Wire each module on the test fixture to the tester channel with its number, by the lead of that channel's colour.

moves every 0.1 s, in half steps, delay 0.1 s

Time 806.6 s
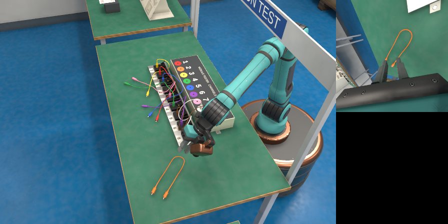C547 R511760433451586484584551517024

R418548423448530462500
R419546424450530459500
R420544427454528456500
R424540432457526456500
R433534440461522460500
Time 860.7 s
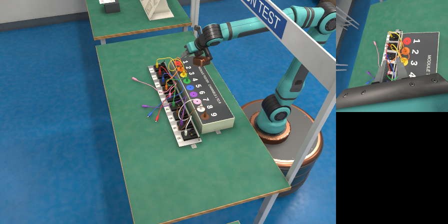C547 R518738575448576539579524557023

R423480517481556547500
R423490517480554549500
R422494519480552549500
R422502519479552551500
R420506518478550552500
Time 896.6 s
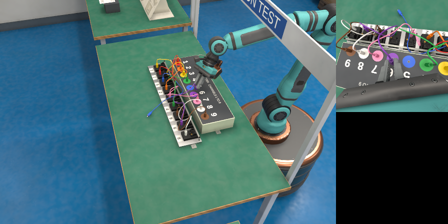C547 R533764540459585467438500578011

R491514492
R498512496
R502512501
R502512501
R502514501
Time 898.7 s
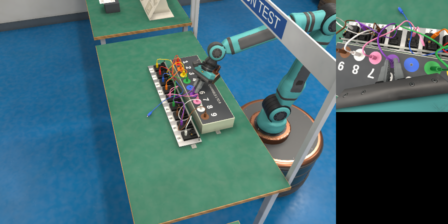C547 R532770540457584466438500578011

hold
hold
hold
R502494501502500501512
hold
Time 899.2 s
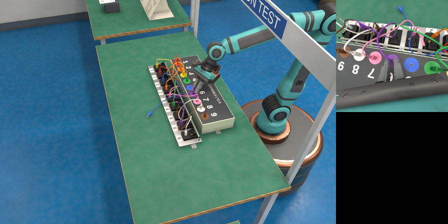C547 R532770540459585467438500578013

hold
hold
R502498501
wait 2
R510482506
R518464513
R536428526
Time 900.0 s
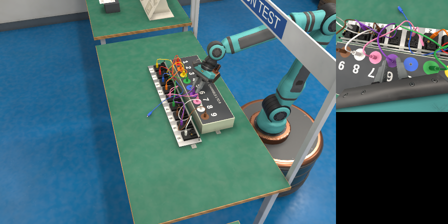C547 R533769540459585468438499578023

R546400536499498502500
R539386540500486504500
R523390537501470510500
R492404525502452515500
R469420517503436523500
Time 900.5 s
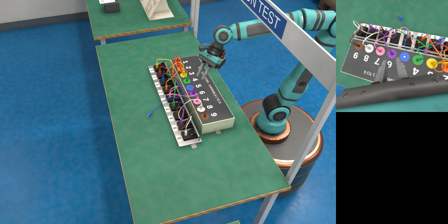C547 R539750547459584464431497572023

R453434509503428527500
R444444504502426532500
R441452502499426537500
R438460498499428541500
R437468497497428545500
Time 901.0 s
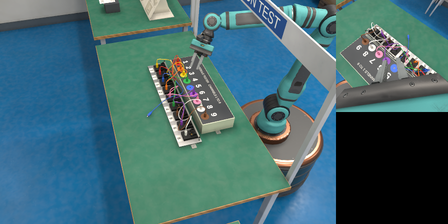C547 R529738548465577446407480531023

R434476494496430546500
R432482492494434550500
R431488491493436551500
R432494490491438555500
R432498490490440557500
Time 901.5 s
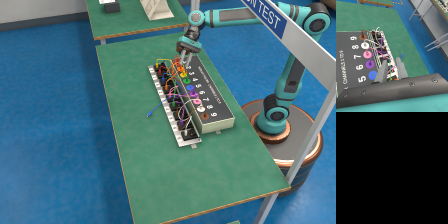C547 R515734547472565429414450488023

R431504487492442560500
R430506484494446561500
R432512481499448564500
R436516478505450566500
R438522475512450565500
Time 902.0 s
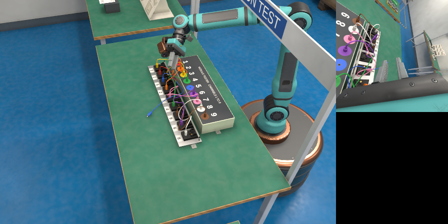C547 R501736544479552417452421463023

R440528472518452564500
R444534469523452563500
R449538468530454560500
R454544464536454556500
R459546464543454553500
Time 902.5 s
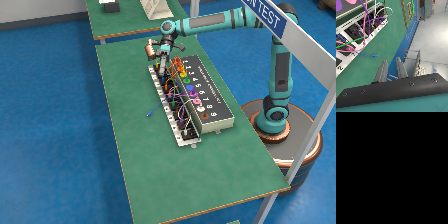C547 R489742539484556419504418443023

R462550461547452551500
R464554462550452546500
R469558463552450542500
R470562464552450538500
R475566464554448534500
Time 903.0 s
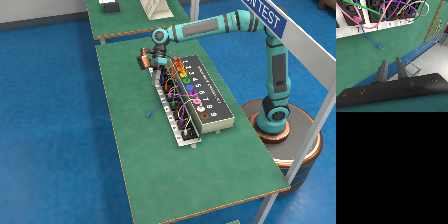C547 R481753531487575436549448430023

R476570462554446530500
R480572463555446525500
R482572464555448521500
R486568469551452516500
R490556473544460512500
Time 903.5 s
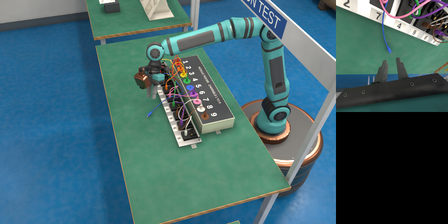C547 R477768524490593464580486442023

R494540483533472508500
R497524489521482503500
R499512495512490503500
R500508496507494500500
R501504498504496500500
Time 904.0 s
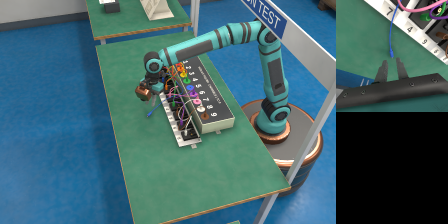C547 R475775521491598480589499455023

hold
hold
hold
R502498501
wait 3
R502500501496500502500
R500502500490500506500
R499506497481500509500
